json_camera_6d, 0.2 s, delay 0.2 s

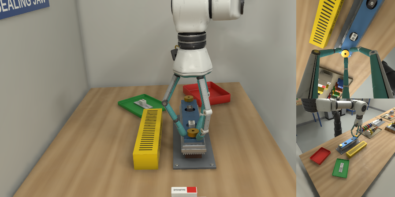R 107 78 747, 7 93 36, 99 -1 -15, 32, tips 0 -22 199, 20 11 200, -18 12 199. Base. Camera 429, -7 -93 -36
{"arm": {"position": [0.107, 0.078, 0.747], "rotation": [0.141, -0.364, 0.921, 0.988, -0.010, -0.155], "gripper": 0.032, "thumb": [0.000, -0.022, 0.199], "index": [0.020, 0.011, 0.200], "middle": [-0.018, 0.012, 0.199]}, "base": [0.000, 0.000, 0.000]}

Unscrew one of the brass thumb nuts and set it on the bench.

{"arm": {"position": [0.106, 0.078, 0.747], "rotation": [0.944, -0.181, 0.277, 0.323, 0.323, -0.890], "gripper": 0.034, "thumb": [0.000, -0.023, 0.199], "index": [0.021, 0.011, 0.200], "middle": [-0.020, 0.012, 0.199]}, "base": [0.000, 0.000, 0.000]}
